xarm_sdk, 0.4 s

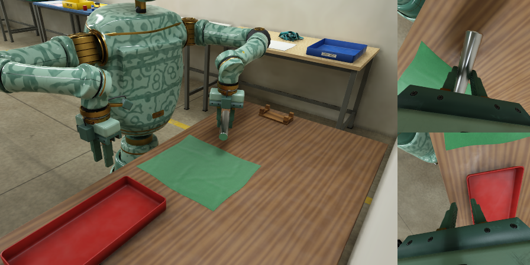R 416 -387 111, 0 0 -100, 98 19 0, 32. L 463 49 76, 0 0 -100, 79 61 0, 30. Base. Camera 1047 -684 571, -60 62 -50, 71 70 2
right.set_servo_cartesian([416.2, -386.5, 110.8, 179.9, 0.0, 100.7])
right.set_gripper_position(247)
left.set_servo_cartesian([463.4, 49.2, 76.3, -179.8, -0.1, 127.4])
left.set_gripper_position(230)
base.move(0.0, 0.0, 0.0)

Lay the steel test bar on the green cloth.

right.set_servo_cartesian([414.0, -400.8, 101.7, 179.6, 0.4, 95.2])
left.set_servo_cartesian([457.9, -43.8, 77.8, -180.0, 0.2, 110.3])
left.set_gripper_position(2)
base.move(0.1, 0.1, 0.0)
